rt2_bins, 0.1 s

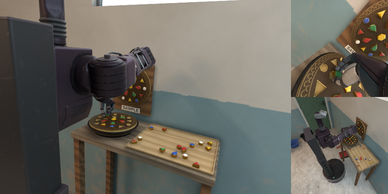R 453 78 71, 0 0 -100, 99 -10 0, 17, tips 12 25 104, 19 53 105, 5 55 105, -9 36 47, -18 35 43. Base. Camera -351 -411 422, 92 31 -25, 33 -94 7

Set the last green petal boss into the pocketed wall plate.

0 127 129 126 128 128 139 250 128 128 128 128 128 128 128 128 128 128 128 128 128 128 128 128 128 128
